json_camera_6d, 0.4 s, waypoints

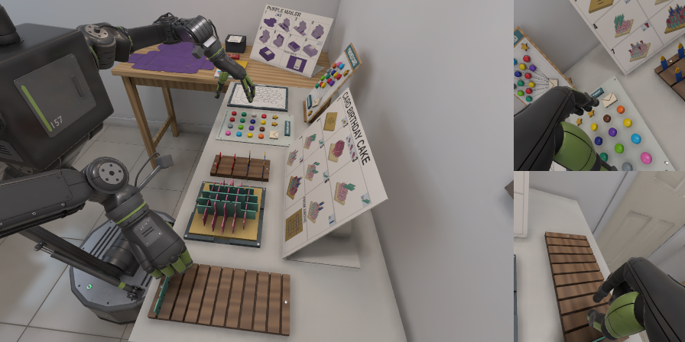R -153 184 517, 14 67 73, 70 46 -55, 3, tips 15 34 124, 16 61 126, 6 43 74, -10 41 66, -21 39 59. L -80 -258 868, -6 72 69, -99 -11 3, 96, tips 15 12 123, 21 -106 124, 4 -106 125, -13 -107 122, -28 -104 102. Base. Camera 591, 5 -71 -70
{"right": {"position": [-0.153, 0.184, 0.517], "rotation": [0.700, -0.588, 0.405, 0.700, 0.458, -0.548], "gripper": 0.003, "thumb": [0.015, 0.034, 0.124], "index": [0.016, 0.061, 0.126], "middle": [0.006, 0.043, 0.074], "ring": [-0.010, 0.041, 0.066], "little": [-0.021, 0.039, 0.059]}, "left": {"position": [-0.080, -0.258, 0.868], "rotation": [-0.099, 0.686, -0.721, -0.994, -0.108, 0.033], "gripper": 0.096, "thumb": [0.015, 0.012, 0.123], "index": [0.021, -0.106, 0.124], "middle": [0.004, -0.106, 0.125], "ring": [-0.013, -0.107, 0.122], "little": [-0.028, -0.104, 0.102]}, "base": [0.000, 0.000, 0.000]}

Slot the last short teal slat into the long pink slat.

{"right": {"position": [-0.192, 0.241, 0.477], "rotation": [0.294, -0.759, 0.580, 0.953, 0.187, -0.239], "gripper": 0.004, "thumb": [0.015, 0.034, 0.124], "index": [0.016, 0.061, 0.126], "middle": [0.006, 0.043, 0.074], "ring": [-0.010, 0.041, 0.066], "little": [-0.021, 0.039, 0.059]}, "left": {"position": [-0.080, -0.257, 0.868], "rotation": [-0.099, 0.686, -0.721, -0.994, -0.108, 0.034], "gripper": 0.096, "thumb": [0.015, 0.012, 0.123], "index": [0.021, -0.106, 0.124], "middle": [0.004, -0.106, 0.125], "ring": [-0.013, -0.107, 0.122], "little": [-0.028, -0.104, 0.102]}, "base": [0.000, 0.000, 0.000]}
